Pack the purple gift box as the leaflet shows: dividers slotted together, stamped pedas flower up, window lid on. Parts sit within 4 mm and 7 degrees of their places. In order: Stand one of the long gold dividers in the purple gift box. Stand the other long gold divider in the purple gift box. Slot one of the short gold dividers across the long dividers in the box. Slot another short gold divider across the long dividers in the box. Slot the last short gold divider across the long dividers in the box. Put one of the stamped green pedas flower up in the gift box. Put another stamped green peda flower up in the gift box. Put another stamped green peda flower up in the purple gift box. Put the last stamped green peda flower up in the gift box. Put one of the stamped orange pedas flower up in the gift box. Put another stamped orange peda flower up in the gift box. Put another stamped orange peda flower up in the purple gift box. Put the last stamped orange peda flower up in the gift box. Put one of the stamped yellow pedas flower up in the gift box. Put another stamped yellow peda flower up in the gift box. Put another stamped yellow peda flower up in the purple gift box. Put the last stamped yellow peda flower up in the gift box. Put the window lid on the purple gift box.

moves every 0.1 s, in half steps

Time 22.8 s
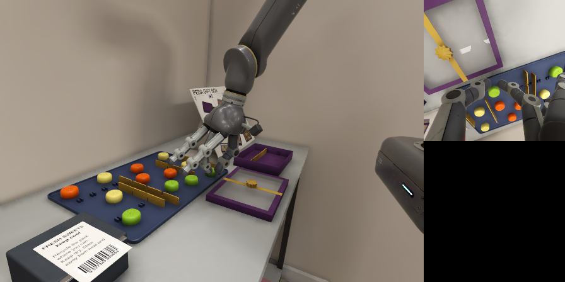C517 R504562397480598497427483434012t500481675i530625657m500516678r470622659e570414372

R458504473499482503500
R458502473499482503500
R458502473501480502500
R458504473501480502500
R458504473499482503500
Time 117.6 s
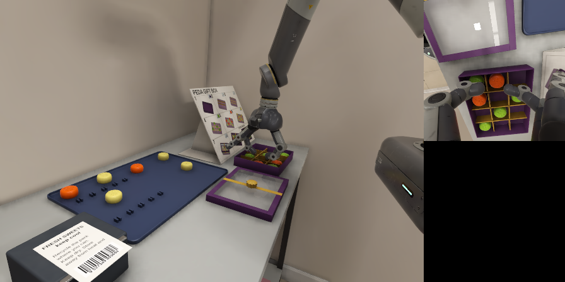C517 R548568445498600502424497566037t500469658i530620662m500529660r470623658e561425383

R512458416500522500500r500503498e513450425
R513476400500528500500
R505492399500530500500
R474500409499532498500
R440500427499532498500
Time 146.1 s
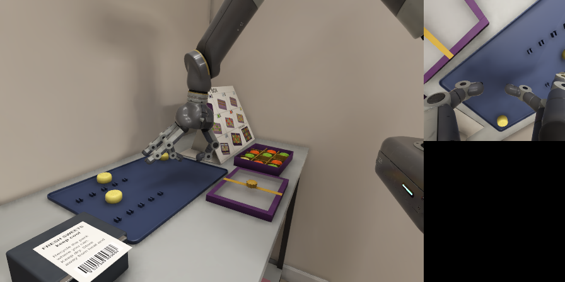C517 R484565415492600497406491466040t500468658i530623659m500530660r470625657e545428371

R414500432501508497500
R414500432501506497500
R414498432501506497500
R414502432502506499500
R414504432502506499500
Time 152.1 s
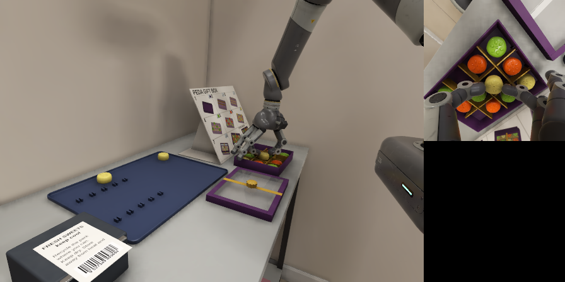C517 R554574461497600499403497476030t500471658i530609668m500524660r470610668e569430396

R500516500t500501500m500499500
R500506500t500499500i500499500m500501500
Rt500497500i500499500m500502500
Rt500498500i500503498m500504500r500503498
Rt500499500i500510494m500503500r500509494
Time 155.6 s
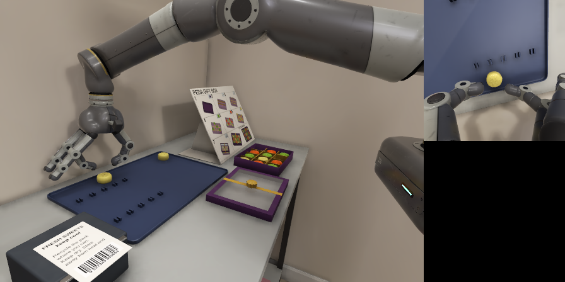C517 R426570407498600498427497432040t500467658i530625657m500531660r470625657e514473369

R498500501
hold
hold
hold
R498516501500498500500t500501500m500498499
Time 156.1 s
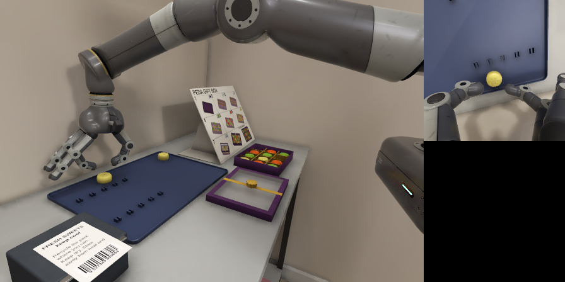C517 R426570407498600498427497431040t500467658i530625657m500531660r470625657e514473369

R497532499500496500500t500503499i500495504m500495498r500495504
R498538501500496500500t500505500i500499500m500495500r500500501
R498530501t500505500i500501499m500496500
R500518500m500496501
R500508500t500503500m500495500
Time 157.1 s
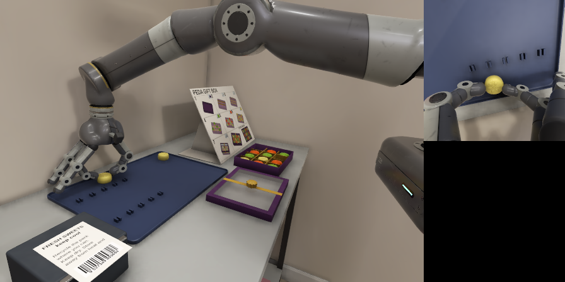C517 R426578407498600497429497430030t500471658i530619662m500525660r470618663e513479370

R509474503i500492506m500495498r500492506
R520450508t500502499i500492506m500496499r500492506
R548442519i500492505r500492505e528414499
R575452530r500495503e540400502
R590466539498500501500m500497499e547406510
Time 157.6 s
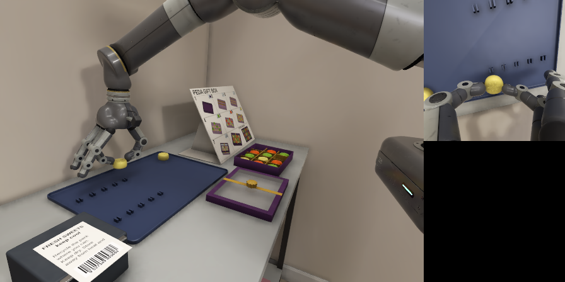C517 R439566412497600498429496430030t500471658i530607670m500525660r470607670e519461370

R596480540e550420515
R599490538
R596494537i500501499r500501499
R597498539i500502499r500502499
R598500541
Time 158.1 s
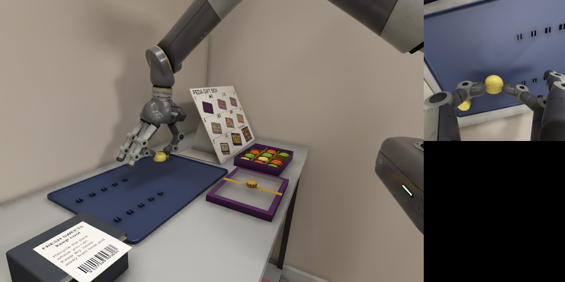C517 R466564422496600497429495430030t500471658i530608669m500525660r470608669e533442374

R597500539i500502499r500502499
R596498540
R596498540
R597500539
R597500539499502498500
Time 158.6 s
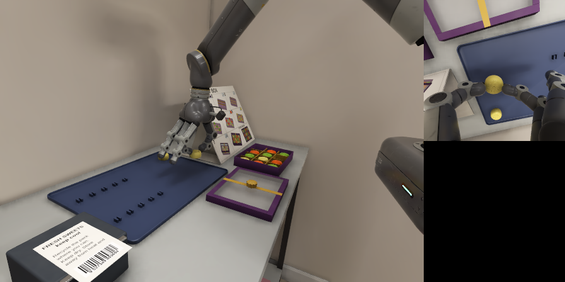C517 R493564433496600497429495430030t500471658i530609668m500525660r470609669e546433380

R597500539
R597500539
R596500540498500501500
R596500540
R597500539e539488515
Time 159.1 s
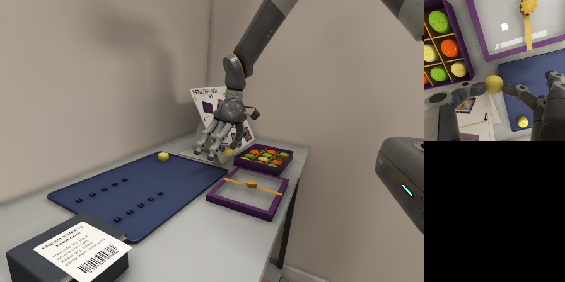C517 R520564444496600496429494430030t500471658i530609668m500525660r470609669e560427386

R596500537
R596500537
R598498541
R598500541499502498500
R596500540
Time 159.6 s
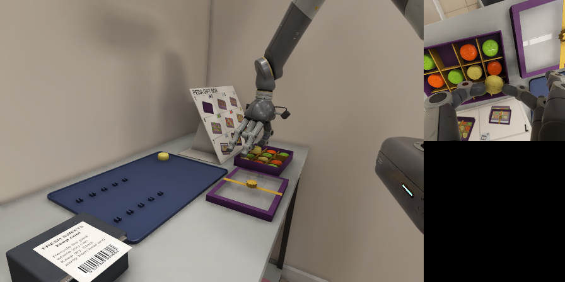C517 R547564454496600496428494431030t500471658i530609668m500525660r470609669e572425391

R596502540
R597502539
R594506537
R577510530
R558514522
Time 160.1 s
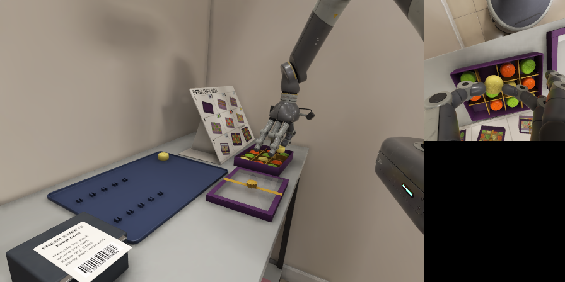C517 R571566464496600495428494431030t500471658i530609668m500525660r470609669e583427397

R529510512
R509502503
R500498500
hold
R498502501
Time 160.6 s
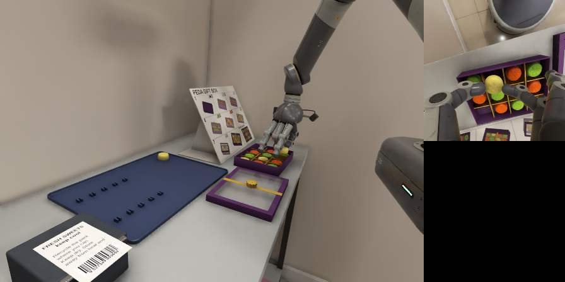C517 R573567465496600496428494431030t500471658i530609668m500525660r470609669e585428399

R498516501501500502500
R497530502
R498536501
R498532501t500501500m500498499
R498518501m500499500
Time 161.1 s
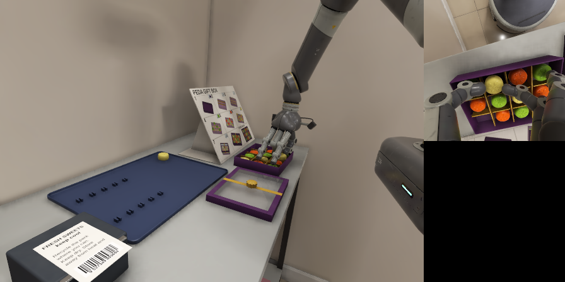C517 R573575465496600496428494431030t500471658i530609668m500525660r470610669e585431403

R499506498t500499500m500501500
Rt500498500m500503500
Ri500503498r500503498
R500500500t500499500i500509494r500509494
Ri500511492r500511492
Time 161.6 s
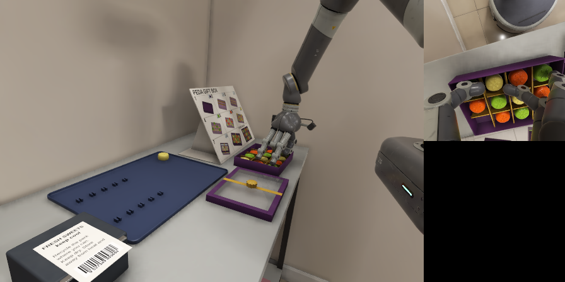C517 R573575465495600496428494431034t500470658i530615665m500527660r470616665e585432403

R500496500i500510492r500510492
R500470500i500507494r500506495
R500442500t500497500m500503500r500505496
R500416500i500503498
R500400500t500498500e503456450
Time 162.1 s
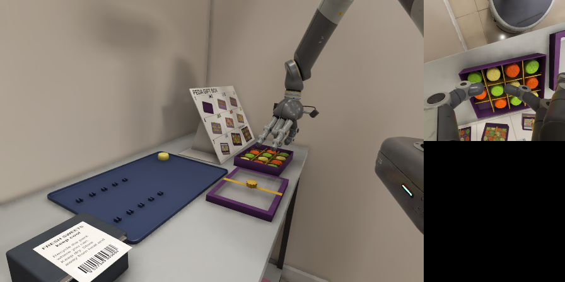C517 R573561465495600497428494431039t500468658i530624657m500530660r470624658e586426397

R500394500e502458448
R500392500
R500392500
R502394499
R498394501497502499500
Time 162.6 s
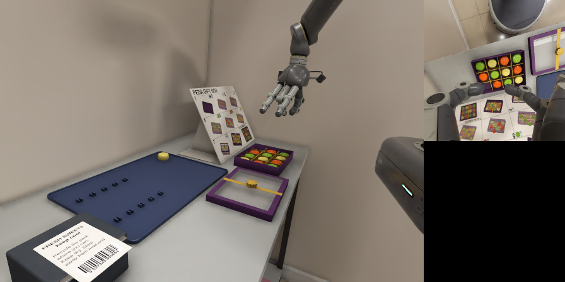C517 R573531465495600497428494431039t500468658i530625657m500530660r470624657e588415383

R496394501497504499500
R486394500497508499500
R474398498499512498500
R457408497499522498500
R442422495497530499500
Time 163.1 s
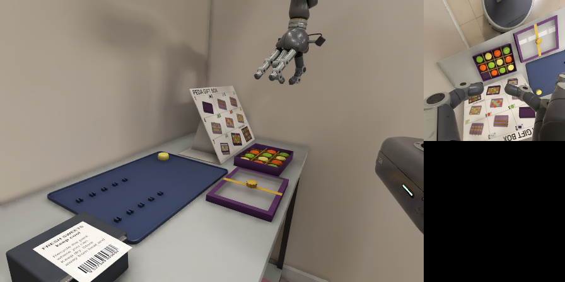C517 R565504465495600497419494441039t500468658i530625657m500530660r470624657e589410374

R433444496500534500500
R427466495500536500500
R426484493499536498500
R426496493499536498500
R426500493500536500500
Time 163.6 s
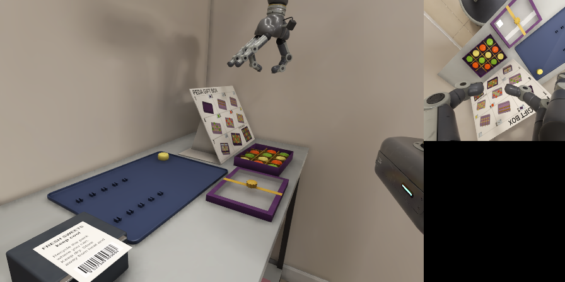C517 R545497463495600499404495473039t500468658i530625657m500530660r470624657e583411373

R426498493501536502500
R427500495501536502500
R427500495500536500500
R428500492500536500500
R426500493500536500500
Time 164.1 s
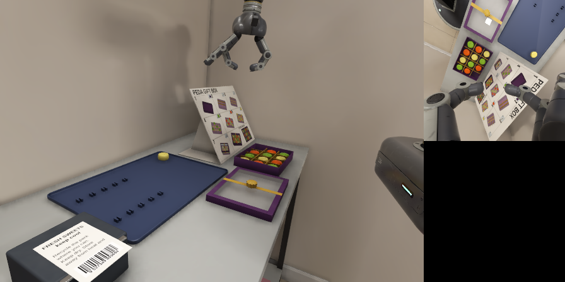C517 R525497462496600500400496508039t500468658i530625657m500530660r470624657e574414374

R426500493500536500500
R427500495501534502500
R428500492501534502500
R428500492500536500500
R427500495500536500500
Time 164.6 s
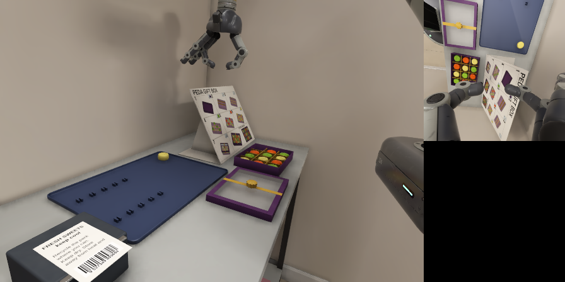C517 R505497460497600502409496542039t500468658i530625657m500530660r470624657e563420376

R427500495500536500500
R428500492501536502500
R426500493501536502500
R426500493500536500500
R427502495500536500500
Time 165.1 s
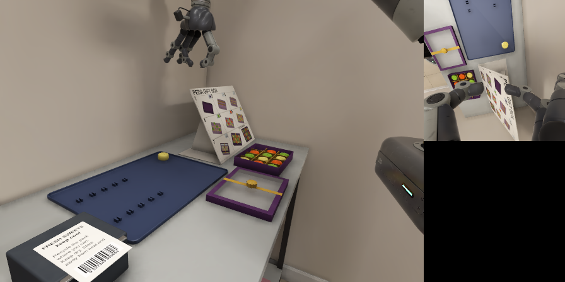C517 R484497459498600503430497571039t500468658i530625657m500530660r470624657e550430380

R426508493500534500500
R427516495500534500500
R427536495501536502500
R432556495499534503500
R445576496498526501500
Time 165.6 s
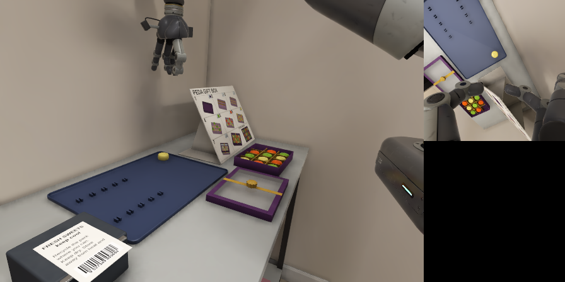C517 R465506457499600503457497590039t500468658i530625657m500530660r470624657e536448385

R458594499500520500500
R474604500501514502500
R486604500
R494604499501502502500
R498606501
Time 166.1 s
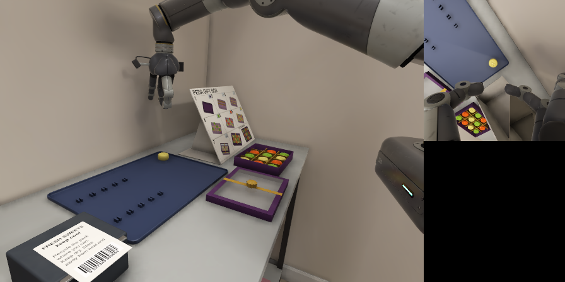C517 R460535457500600503465497594039t500468658i530625657m500530660r470624657e530457386

R500606500
R502606499
R502606499
R501602502
R501586502
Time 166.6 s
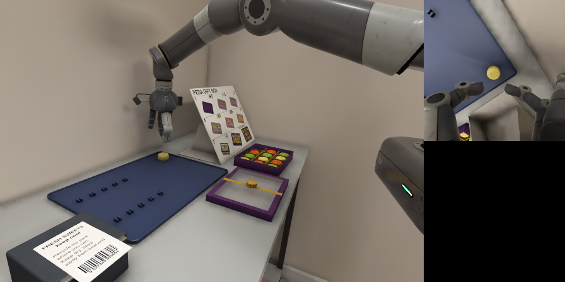C517 R460564457500600503465497594039t500468658i530625657m500530660r470624657e527466387

R500562500
R500532500
hold
hold
hold
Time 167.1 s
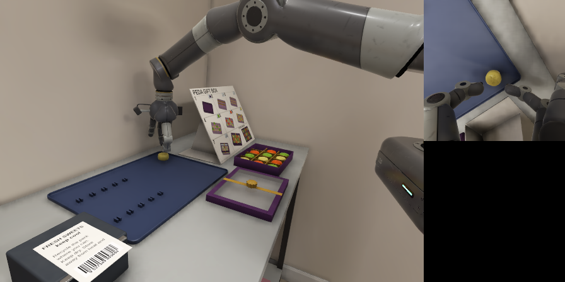C517 R460570457499600503465497594039t500468658i530625657m500530660r470624657e526469388

R502516499501506502500t500502500m500499500
R502532499501510502500t500506500m500496500
R500538500500508500500m500495500
R500532500500504500500m500495500
R501520502t500503500m500495500
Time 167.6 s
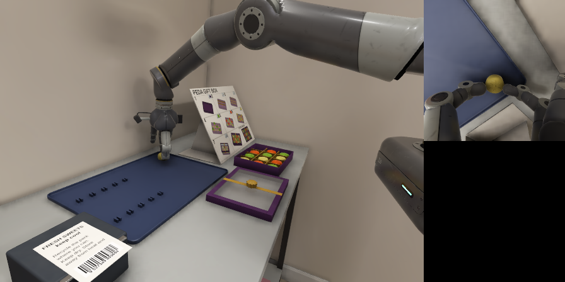C517 R460577457499600504470496595031t500472658i530625657m500526660r470624657e525473388

Rt500498500m500499499
R500504500t500500499i500499501m500496498r500498502
Rt500501498i500494505m500494497r500494505
Ri500492506m500495499r500493506
Rt500502499i500492506r500492506
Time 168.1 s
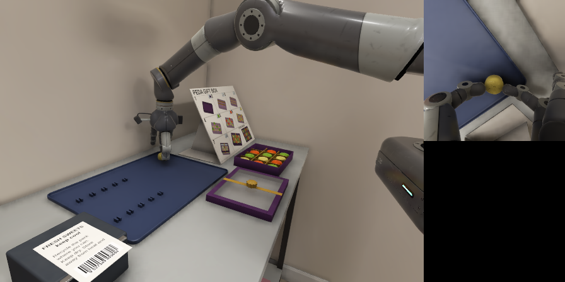C517 R460578457499600504470496595031t500471657i530618663m500525660r470619662e525473389

R502498499i500492506r500492506
R502474499i500492505m500496499r500492506
R499442498t500501500i500492505m500497499r500492505
R500412500i500492505
R502398499t500503500m500496499
